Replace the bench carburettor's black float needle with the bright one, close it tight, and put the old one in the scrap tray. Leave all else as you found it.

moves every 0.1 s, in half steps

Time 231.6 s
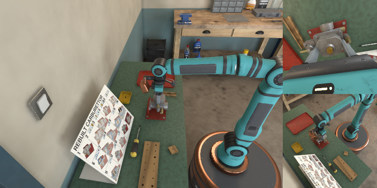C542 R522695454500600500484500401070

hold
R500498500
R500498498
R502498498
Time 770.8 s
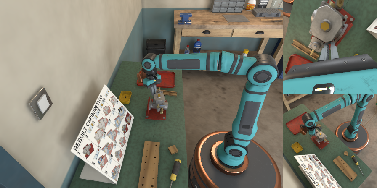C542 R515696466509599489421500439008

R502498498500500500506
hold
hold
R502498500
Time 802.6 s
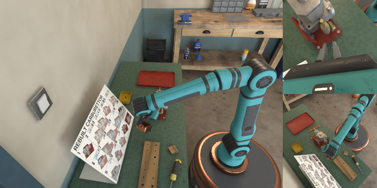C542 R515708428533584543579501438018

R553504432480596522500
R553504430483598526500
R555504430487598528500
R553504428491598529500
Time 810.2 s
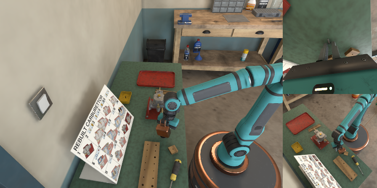C542 R528721402488597477587500451013

hold
R502498500500500500497
hold
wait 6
R502480502
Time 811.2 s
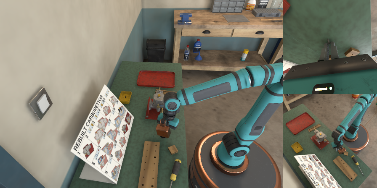C542 R528721402488597477587500451008

R500462504498504502500
R496438521494518505500
R492426539491534507500
R487414564485554512500
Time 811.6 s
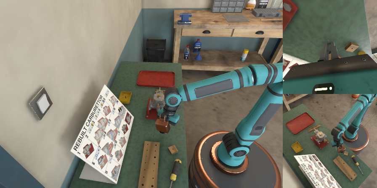C542 R527712404484596476582500443008

R482406578482566518500
R481402588482576522500
R480402593485580526500
R478406597487584528500
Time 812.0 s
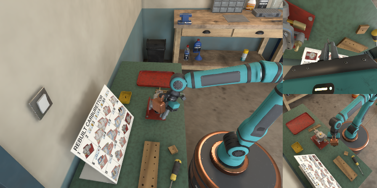C542 R524696419463590477552500414008

R479414603491588531500
R479424607495592533500
R479434609500592534500
R481446601504586534500
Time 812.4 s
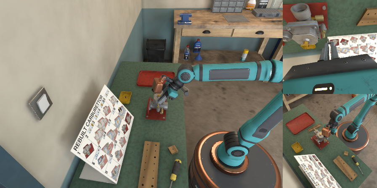C542 R520683437441581500500500400008

R484456592507578531500
R485466582509574529500
R486478580513570525500
R488494572512564523500
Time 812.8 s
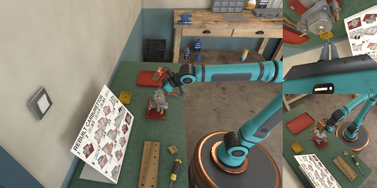C542 R517676453435569531456499410008

R491512549512544515500
R497522525507524509500
R501520508
hold
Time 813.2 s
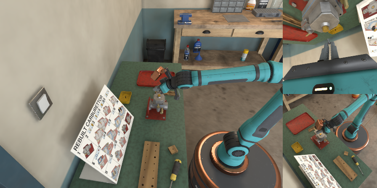C542 R516679459438563547439499421008

hold
hold
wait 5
R502504498
R502512498
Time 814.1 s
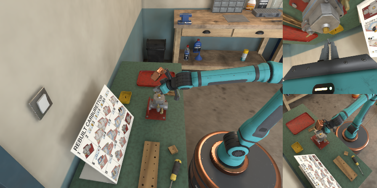C542 R516680459438563547439500421008

R504518496
R504518498
R506516497
R506512497
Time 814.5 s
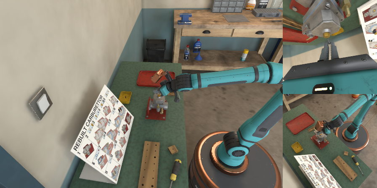C542 R516683459438563547439500421008

R508506495
R509498493
R509492493
R509492493
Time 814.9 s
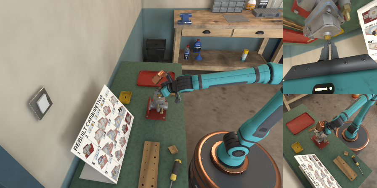C542 R517684458438563547439500421008

R509494493
R511496493500502498500
R512498495495502494500
R508500495491500487500
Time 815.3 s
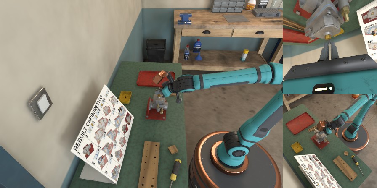C542 R518683457439564548438500421008

R504500498484500480500
R502500498479500474500
R502500500477500470500
R502500498477500468500
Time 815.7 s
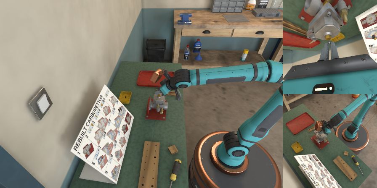C542 R519684457449576540438500421008

R502500500477500468500
R500500498475500469500
R502500500475500471500
R502500500475500471500
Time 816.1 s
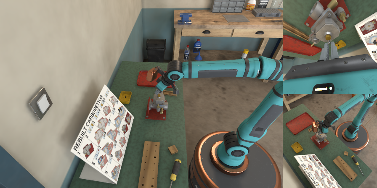C542 R519684457465590527438500421008

R502500500477500470500
R502500500477500468500
R502502500477500468500
R502500498477500468500
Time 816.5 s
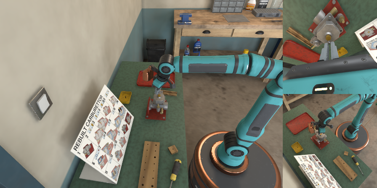C542 R519685457480597516438500421008

R502500500477500468500
R502500500477500468500
R504500500475500469500
R504500500475500471500
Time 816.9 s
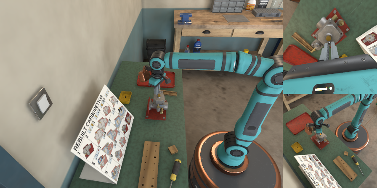C542 R519685456501600500439500421008

R504500498477500472500
R502500498481500476500
hold
R502498500495500492500
